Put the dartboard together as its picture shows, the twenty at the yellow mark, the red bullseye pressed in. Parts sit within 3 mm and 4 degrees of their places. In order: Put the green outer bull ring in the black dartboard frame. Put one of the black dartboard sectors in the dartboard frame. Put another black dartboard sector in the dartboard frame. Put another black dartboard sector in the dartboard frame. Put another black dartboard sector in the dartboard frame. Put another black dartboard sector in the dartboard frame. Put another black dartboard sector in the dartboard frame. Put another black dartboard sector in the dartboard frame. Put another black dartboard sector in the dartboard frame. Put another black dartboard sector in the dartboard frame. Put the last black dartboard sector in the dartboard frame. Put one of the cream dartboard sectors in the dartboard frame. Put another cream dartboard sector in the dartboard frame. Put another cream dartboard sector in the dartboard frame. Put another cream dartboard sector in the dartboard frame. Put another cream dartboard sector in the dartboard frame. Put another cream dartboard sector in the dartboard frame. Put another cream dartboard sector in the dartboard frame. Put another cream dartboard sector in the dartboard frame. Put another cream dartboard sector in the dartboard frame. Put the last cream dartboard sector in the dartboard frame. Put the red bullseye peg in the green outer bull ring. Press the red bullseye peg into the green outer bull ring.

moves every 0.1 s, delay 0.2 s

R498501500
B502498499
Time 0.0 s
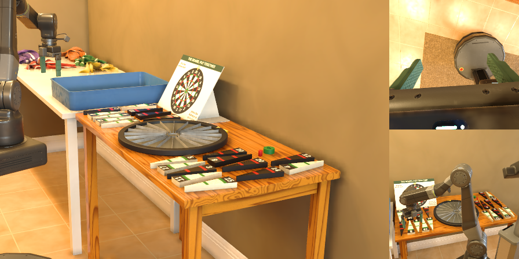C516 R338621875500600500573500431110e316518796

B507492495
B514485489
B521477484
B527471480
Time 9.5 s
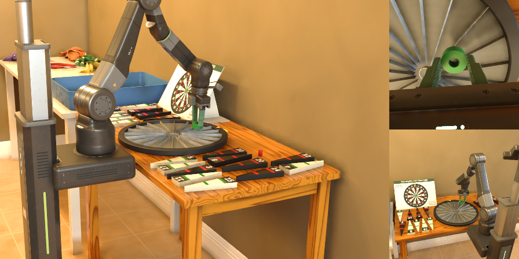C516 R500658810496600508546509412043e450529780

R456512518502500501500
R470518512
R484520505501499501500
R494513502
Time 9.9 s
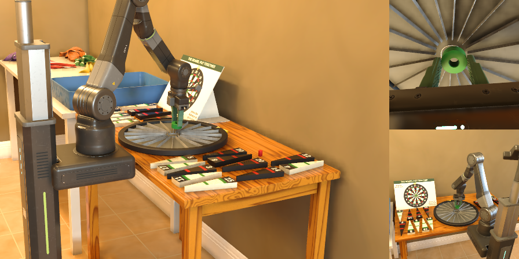C516 R480662819496599510546511412043e440526784

hold
hold
hold
hold
hold
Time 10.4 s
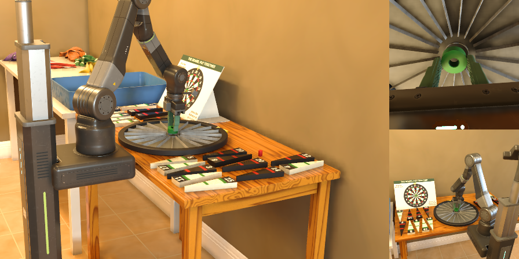C516 R477667820495599511546512412043e441528788

R500500499
R500500498
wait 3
R500502500
R500504500
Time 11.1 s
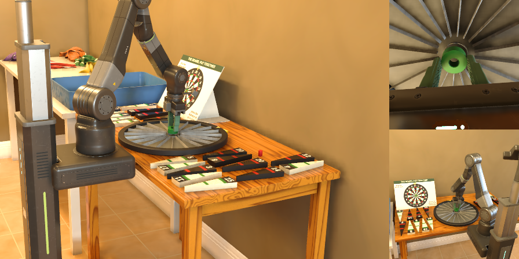C516 R477667819495599511546512412043e441528788

R500505500
R500504499
R501502497
R501500496
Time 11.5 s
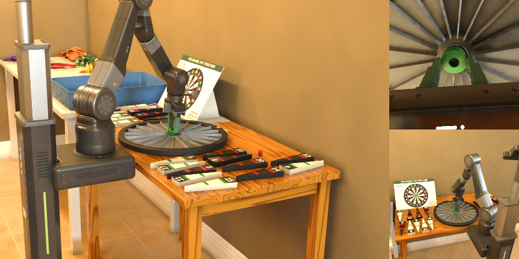C516 R478669819494599511546512412043e442529789

R500501497497500498500
R500502499493500497500
R500503500493500496500
R499504501494500496510
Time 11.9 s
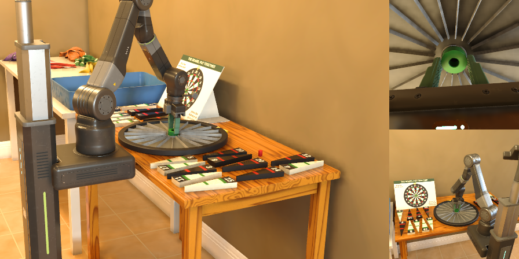C516 R478669819496600508546509412043e442529790

R499502500497500498509
hold
R500500499500500500500
hold
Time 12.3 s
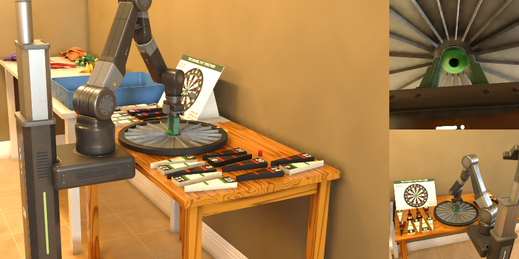C516 R478671819500600500546500411043e441531794

R500499500
hold
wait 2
R499491498
R500482494
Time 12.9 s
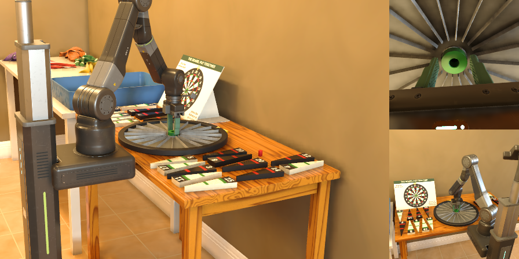C516 R478671819500600500547500411052e441531794

R503480480
R506484466
R509490455
R510495449
